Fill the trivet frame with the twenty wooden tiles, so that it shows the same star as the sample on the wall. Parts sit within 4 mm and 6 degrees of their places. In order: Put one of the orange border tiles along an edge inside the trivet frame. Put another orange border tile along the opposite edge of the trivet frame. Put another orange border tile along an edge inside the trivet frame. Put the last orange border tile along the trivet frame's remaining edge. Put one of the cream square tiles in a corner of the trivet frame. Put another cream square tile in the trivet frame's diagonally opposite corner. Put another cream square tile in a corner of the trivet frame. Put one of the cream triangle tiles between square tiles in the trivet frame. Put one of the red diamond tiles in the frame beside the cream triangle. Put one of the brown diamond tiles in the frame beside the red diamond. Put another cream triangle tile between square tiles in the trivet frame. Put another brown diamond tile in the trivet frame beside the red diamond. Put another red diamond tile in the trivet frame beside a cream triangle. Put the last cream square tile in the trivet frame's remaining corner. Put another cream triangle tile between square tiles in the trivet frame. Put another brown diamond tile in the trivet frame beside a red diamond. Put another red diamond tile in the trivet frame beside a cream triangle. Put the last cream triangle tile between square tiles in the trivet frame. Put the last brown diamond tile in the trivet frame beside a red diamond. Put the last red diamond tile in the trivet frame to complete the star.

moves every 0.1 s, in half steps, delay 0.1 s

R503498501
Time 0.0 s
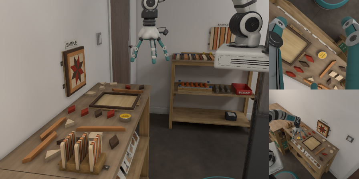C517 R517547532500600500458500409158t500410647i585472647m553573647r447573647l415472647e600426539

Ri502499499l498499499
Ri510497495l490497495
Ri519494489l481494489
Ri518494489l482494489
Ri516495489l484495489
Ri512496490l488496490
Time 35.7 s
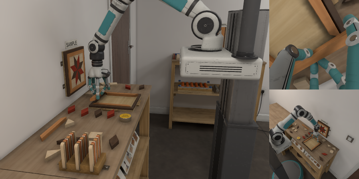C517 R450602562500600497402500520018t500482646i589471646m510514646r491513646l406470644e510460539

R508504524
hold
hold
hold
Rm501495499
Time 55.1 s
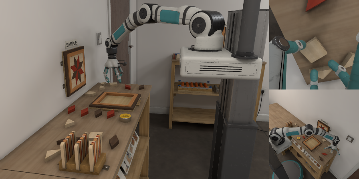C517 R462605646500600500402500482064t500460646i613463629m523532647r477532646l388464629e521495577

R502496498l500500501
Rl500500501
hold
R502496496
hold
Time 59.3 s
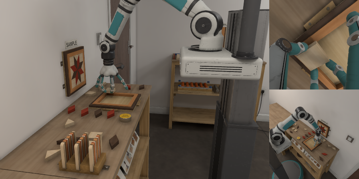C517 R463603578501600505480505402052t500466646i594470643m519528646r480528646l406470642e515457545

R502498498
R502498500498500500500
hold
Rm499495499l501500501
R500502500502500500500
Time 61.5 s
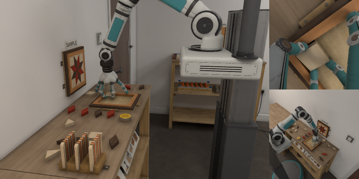C517 R464608576503598520482520404052t500466646i594470643m520527646r480527646l407470643e510460542

Rt500499500m500501500r500501500
Rm501500500r499500500
Rt500499500m501500499r499501499
Rt500499500m501501500
Rt500497500m502502500r497503500
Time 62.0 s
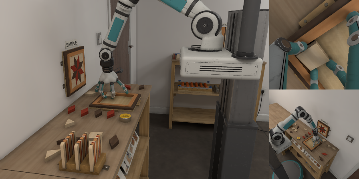C517 R464608576503598520482520404055t500464647i594470643m520529646r480529646l407470643e510460542

Rt500496500m502502500r497503500
Rt500498500r497503500
Rr497503500
R506496502500494500500
R514492505502480500500r497502501
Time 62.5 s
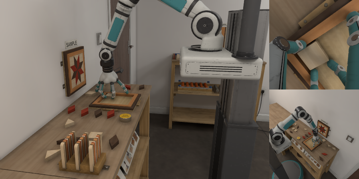C517 R464608576503598520482520404061t500461647i594470643m522531646r478531645l407470643e510460542

R517492507502470500500i504499497r499501501l495498497
R511494507502466500500i509497494r501499501l490497494
R503498510502466500500i512496492m501501500l488496492
R499498510500466500500i511496492r501500500l488496491
R495498508500466500500i510497492l490497492
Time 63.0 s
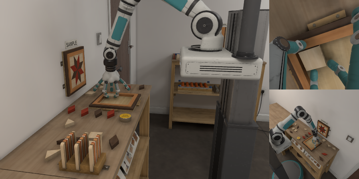C517 R466607578498598521510521403062t500461647i603467637m523531646r477531646l397467637e513458542

R492498505500466500500
R488498505500474500500i504498496
R483498511500488500500i502499498l497499498
R485498513i502499499
hold
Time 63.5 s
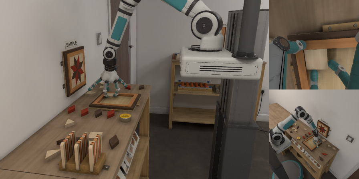C517 R462607581494598520531521407064t500461647i612464630m524533647r477532646l388464630e513459544

R502496500
R508494495
R510488493498500500500i501500499m498498500
R508480495494500498500m499499500
R504472500488500497500i502499498
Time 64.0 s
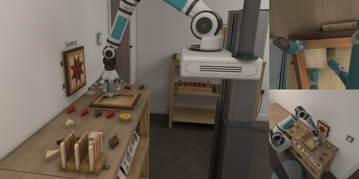C517 R463605580494598518531519407063t500461647i611464631m523532647r477533646l388464630e514457544

R502466504480500493500
R500472504480500493500l500500499
hold
R502496500
hold
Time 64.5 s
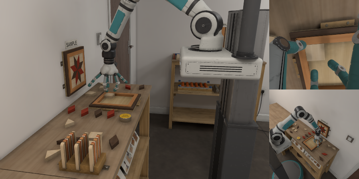C517 R463600580498600507532507405063t500461647i613463629m523532647r477532646l388464629e517455546

Rl500500501
R501496490500502500500t500499500r499500500
R500494470500508500500l500500501
R500492446500518500500
R501490422498528500500
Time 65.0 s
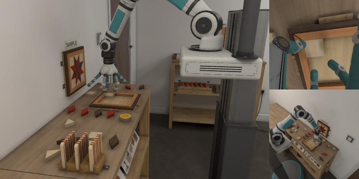C517 R462599576498600507527507404064t500460647i613463629m523532647r476532646l387464630e516454544

R499490402498538500500l499500499
R498488388498546500500
R500490380498554500500
R498492378498560500500l498499498
R500496378496564500500
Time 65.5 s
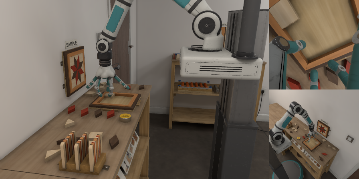C517 R462597543501600506480506402064t500460647i613463629m523532647r476532646l388464631e515448526

R498498380496566500500
R500500380496568500500l500500499
R498502380496568502500
R498504380496568502500
R500506380496568502500
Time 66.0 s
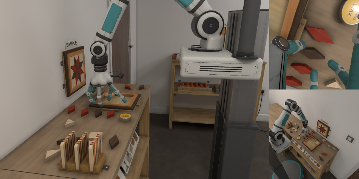C517 R461597513502600503431504428064t500460647i613463629m523532647r476532646l388464630e513448513

R500508382496566502500l500500501
R498510382496564502500
R498514382498560504500l500500501
R498516382498556502500
R499516390498548502500
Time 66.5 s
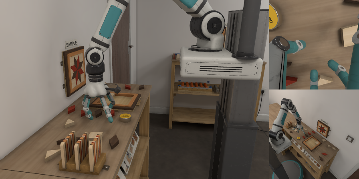C517 R460601480501600501402501479064t500460647i613463629m523532647r476532646l387463629e512451495

R500514406498538502500l499500499
R499512426498528502500
R500508446498520502500
R502504468498512500500l498499498
R503500488498504500500
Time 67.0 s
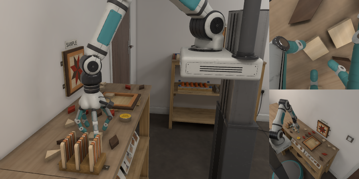C517 R460604459500600501400500508064t500460647i613463629m523532647r476532646l389464631e512456482

R502498500
Rl500500499
hold
hold
R502512502
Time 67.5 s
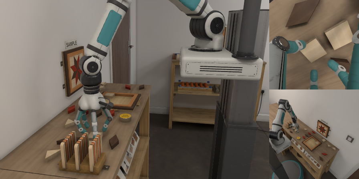C517 R460604458500600500400500509064t500460647i613463629m523532647r476532646l388464630e512457481

R502526502l500500501
R502528502
R502522502l500500501
R502514500
R502508502
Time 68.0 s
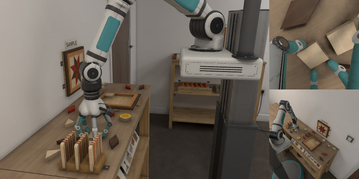C517 R460611458500600500400500509064t500460647i613463629m523532647r476532646l387463629e509461480

Rl499500499
R502498502
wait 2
Rt500504500m498497500r502498500
Rt500505500m497496500r503497500
Rt500505500m497496500r503497500
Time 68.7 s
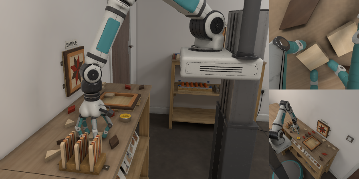C517 R460611458500600500400500509059t500463647i613463629m522530647r477531646l389464631e509462480

Rt500505500m497496500r502496500
Rr502496500
Rt500502499m499498499r500499500l499499499
Rt500505498i498501502m497496498r502498499l501500501
Rt500506498i495502505m497495498r502497499l504501504
R502486502t500507498i493503506r503496499l506502505
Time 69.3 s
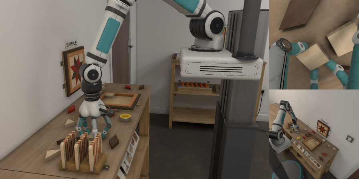C517 R460611458500600500400500509054t500465647i612463630m520528647r479529646l389464631e509462480

R502466502i493502506l507502506
R505444508i494502505l506502505
R509424519i494502504l505502504
R510410529i497501502m497494499l503501502
R513402539500502498500
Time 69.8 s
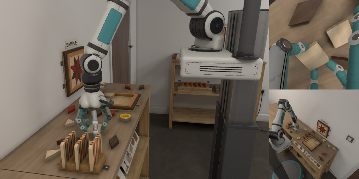C517 R460598461500600500400500509052t500466647i602467639m520528647r480528647l398467638e516450485

R520420559i496501502m498494498l501500500
R526452582500502498500l503501502
R531482600500504498500
R531496604502504498500i495502503r501497499l504502503
R533504606502504498500
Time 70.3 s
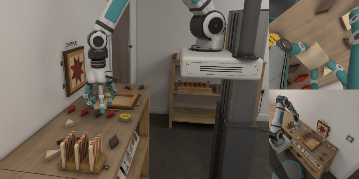C517 R465584478501600499401501511052t500466647i598468641m520528647r480528647l401468640e524440495

R533510606500504498500
R533516604500506498500
R531518604502506498500
R531524602502504498500
R531530600500504498500
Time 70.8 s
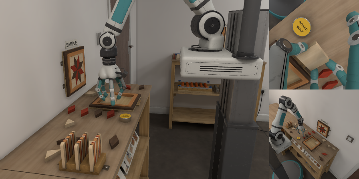C517 R474588509503600499401503516052t500466647i594470643m520528647r480528647l403469642e524438511

R533536600500504498500
R533538600502504498500
R528536592
R526534582502502500500
R521528567500502500500
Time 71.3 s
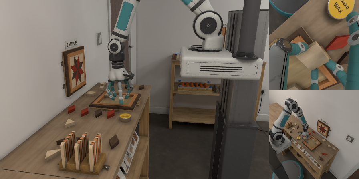C517 R482597532505600499402505518052t500466647i594470643m520528647r480528647l403469642e521442524

R515522551
R510514533502502500500
R507504514
hold
Rr501496498l500499499
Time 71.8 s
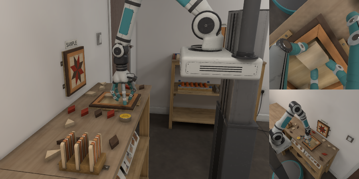C517 R485603544505600499402505520052t500466647i594470643m520528647r480528647l403469642e519446532

hold
R502502500500500496500
R500510500499500492500l503501501
R496516502499500486500
R496518506497500480500
